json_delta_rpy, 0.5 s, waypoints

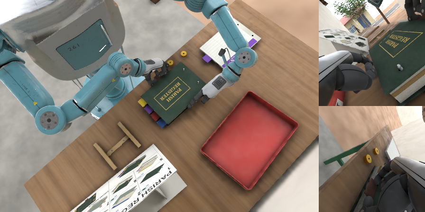R 420 154 848, 34 3 -94, -8 100 0, 17, tips 16 25 106, 17 70 107, 6 44 64. L 596 227 840, -3 -32 -95, -7 95 -31, 0, tips 33 -78 94, 29 -110 121, 5 -40 64. Base. Camera 806 -39 1711, -32 13 -94, 61 79 -10

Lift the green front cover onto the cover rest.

{"right": {"position": {"x": 6.8, "y": 0.9, "z": 7.0}, "grip": 0.02, "thumb": {"thumb_x": 0.9, "thumb_y": 12.1, "thumb_z": -4.5}, "index": {"index_x": 2.1, "index_y": -12.8, "index_z": -4.6}, "middle": {"middle_x": 0.0, "middle_y": 1.0, "middle_z": -1.8}}, "left": {"position": {"x": -10.5, "y": -1.1, "z": 6.1}, "thumb": {"thumb_x": -0.3, "thumb_y": 0.2, "thumb_z": -0.3}, "index": {"index_x": 0.0, "index_y": 0.2, "index_z": 0.1}, "middle": {"middle_x": -0.1, "middle_y": 0.0, "middle_z": 0.3}}, "base": {"forward": 0.0, "left": 0.2, "turn_left": 0.0}}
